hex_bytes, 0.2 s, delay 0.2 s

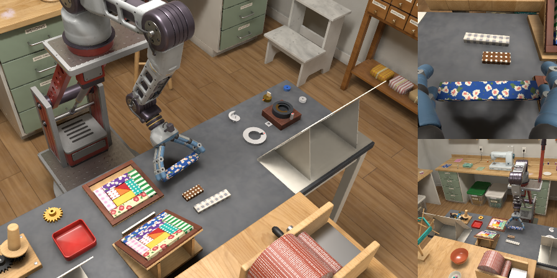R -38 1136 986, 56 60 -58, -72 0 -69, 126, tips 18 -84 140, 18 83 140, -18 87 139, -18 -87 139. Base. Camera 1200, 3 72 70, 100 -5 0

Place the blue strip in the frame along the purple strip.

7599E86DE7CF7F7821000800800800800800800800800800800800800800800800
